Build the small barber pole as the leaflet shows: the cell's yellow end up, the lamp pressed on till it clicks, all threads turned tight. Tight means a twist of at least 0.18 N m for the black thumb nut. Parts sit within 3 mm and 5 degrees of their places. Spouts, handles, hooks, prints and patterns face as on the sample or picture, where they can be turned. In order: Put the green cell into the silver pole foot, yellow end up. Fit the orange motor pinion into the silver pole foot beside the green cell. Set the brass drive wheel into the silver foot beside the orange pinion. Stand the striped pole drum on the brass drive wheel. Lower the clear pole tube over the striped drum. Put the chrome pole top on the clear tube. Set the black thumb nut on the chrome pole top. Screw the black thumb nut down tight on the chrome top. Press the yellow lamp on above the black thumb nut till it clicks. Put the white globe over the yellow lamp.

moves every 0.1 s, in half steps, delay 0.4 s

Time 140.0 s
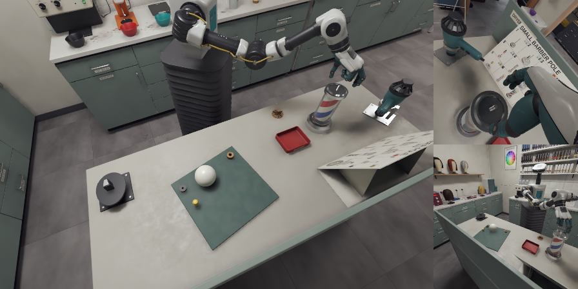C556 R623635421508599506580498441074t515504625i524592626m506593625r490540566l479539560e540632461

R403516403501542498500i500499500
R405524406500540500500t500499500i500499500
R403530405500540500500t500504499i500497499m500497499
R403532405500538500500t500501500i500499500m500500499
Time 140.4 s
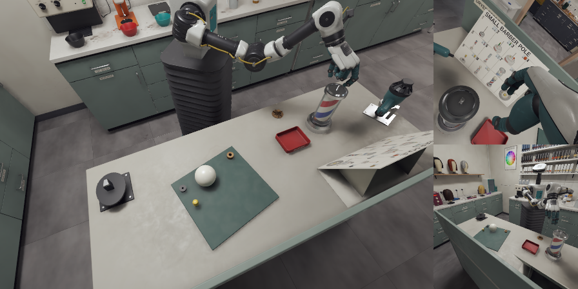C556 R609627407510599505560498420050t515515625i523580626m506579625r490540566l479539560e538633454

R403534405500538500500i500499500m500501500
R404534407500538500500
R403536409500538500500
R401538410499540502500
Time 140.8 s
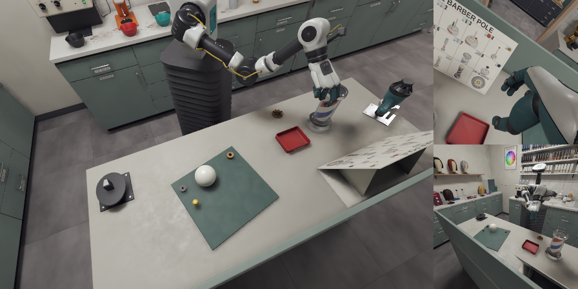C556 R590632387512599503535498406047t515516625i523578625m506577625r490540566l479539560e530642441

R402540413499540502500
R401542415499542502500
R399542416500542500500
R397542422500542500500
